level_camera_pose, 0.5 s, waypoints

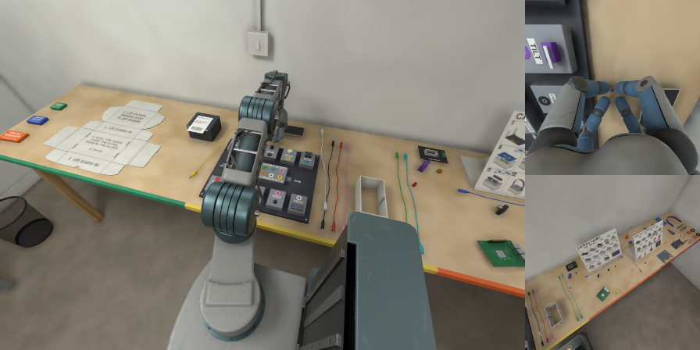R 54 685 798, -1 100 0, 87 1 49, 21, tips 0 -20 157, 20 0 157, 0 20 157, -19 0 157. Base. Head -74 50. Camera 720, 0 77 64, 100 0 0
R514671450499600500587501549021t500500500i500500500m500500500r500500500 B500500500 E500500

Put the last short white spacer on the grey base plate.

R514676449499600500587501549021
